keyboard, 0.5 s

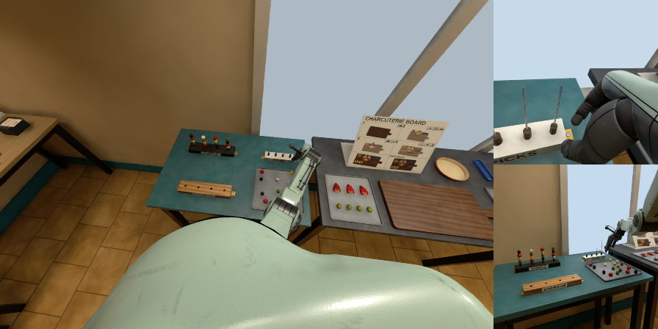R 293 848 634, -28 93 25, 67 0 75, 13, tips 19 33 148, 21 79 150, 8 52 89, -13 48 80. Base. Camera 927, 0 83 56, 100 0 0

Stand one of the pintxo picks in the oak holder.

> a16 f22 w26 x12 thumb 2 12 -2 index 2 -10 -2 middle 0 0 -2 ring 0 0 -2
